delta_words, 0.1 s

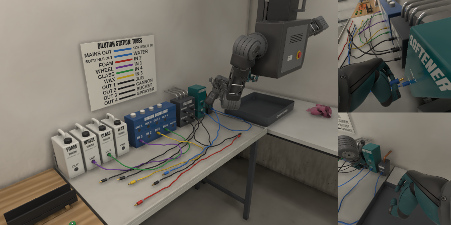R 589 535 1781, -15 89 -43, -74 19 65, 10, tips 17 29 106, 18 65 108, 6 44 74, -10 40 66. L 260 684 1696, -4 88 47, 64 -34 69, 2, tips 19 -34 106, 18 -57 107, 6 -46 63, -10 -44 56. Base. Camera 789, -1 39 92, 100 3 0

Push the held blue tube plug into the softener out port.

R right 0 open 1t500501500i500500499m500500499r500500500 L right 0 close 2t501492497i501508496m500500500r500500500 B500500500
